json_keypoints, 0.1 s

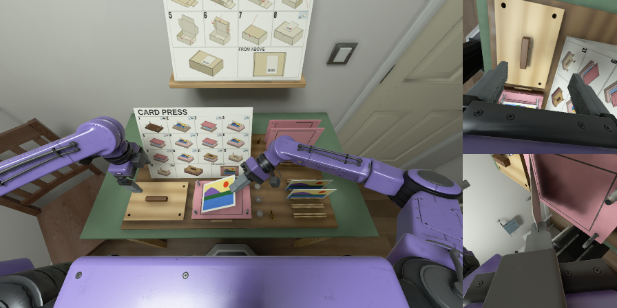R 347 -9 130, -42 74 -52, 0 -58 -82, 0. L 375 299 177, 0 0 -100, 100 0 0, 94. Base. Head 0 57. Camera 120 0 703, 54 0 -84, 0 -100 0
{"right": {"points": [397.7, -97.7, 192.8, 346.7, -3.2, 138.4, 346.7, -14.7, 122.1]}, "left": {"points": [374.9, 299.2, 296.5, 431.6, 299.0, 176.4, 317.6, 299.3, 176.6]}, "base": [0.0, 0.0, 0.000], "head": [0.001, 1.000]}

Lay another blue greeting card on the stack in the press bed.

{"right": {"points": [398.9, -97.7, 187.6, 347.9, -3.1, 133.2, 347.9, -14.7, 116.9]}, "left": {"points": [374.9, 299.1, 296.5, 431.7, 299.0, 176.5, 317.7, 299.2, 176.6]}}
